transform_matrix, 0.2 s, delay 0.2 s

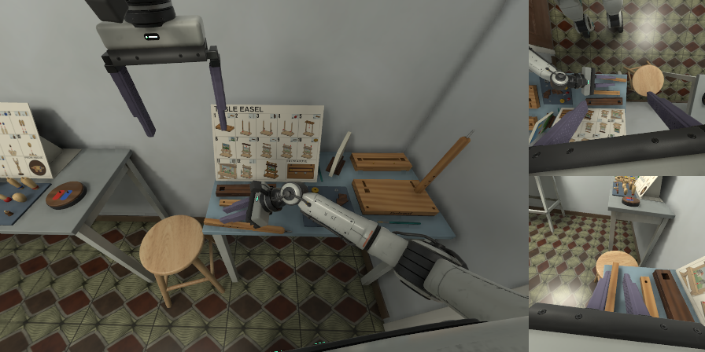R 511 62 781, 21 78 -59, 97 -26 1, 27. L 501 88 1135, 0 0 -100, 0 100 0, 128. Base. Head -8 48. Camera 148 -12 1359, 66 -10 -74, -15 -99 0
right matrix: 0.150 0.965 0.213 0.511 0.574 -0.261 0.776 0.062 0.805 0.006 -0.593 0.781; gripper: 0.027
left matrix: -1.000 -0.001 -0.001 0.501 -0.001 1.000 -0.001 0.088 0.001 -0.001 -1.000 1.135; gripper: 0.128
base: 0.000 0.000 0.000
head: -0.148 0.837

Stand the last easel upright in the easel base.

right matrix: 0.157 0.962 0.224 0.506 0.553 -0.273 0.787 0.065 0.818 0.000 -0.575 0.778
left matrix: -1.000 -0.001 0.000 0.502 -0.001 1.000 0.000 0.088 0.000 0.000 -1.000 1.135
head: -0.145 0.834
